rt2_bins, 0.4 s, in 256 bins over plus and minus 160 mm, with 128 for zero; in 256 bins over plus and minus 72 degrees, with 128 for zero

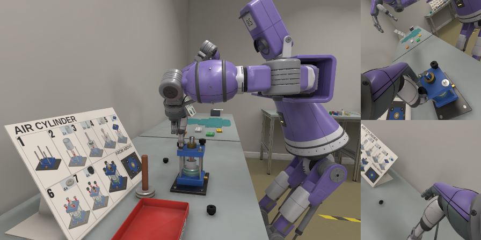R 495 -80 340, 0 0 -100, 100 0 0, 96, tips 15 -12 123, 21 106 124, 4 106 125, -13 107 122. L 519 314 159, 0 0 -100, 8 100 0, 9, tips 18 -31 124, 15 -64 125, 7 -45 63, -10 -43 56. Base. Camera 505 1025 350, 2 -99 -16, -100 -2 0

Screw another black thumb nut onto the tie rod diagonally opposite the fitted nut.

0 128 128 128 128 128 128 0 128 128 128 128 128 128 128 128 128 128 128 128 128 128 128 128 127 40 255 128 128 128 128 129 128 128 128 128 128 128 128 128 128 128
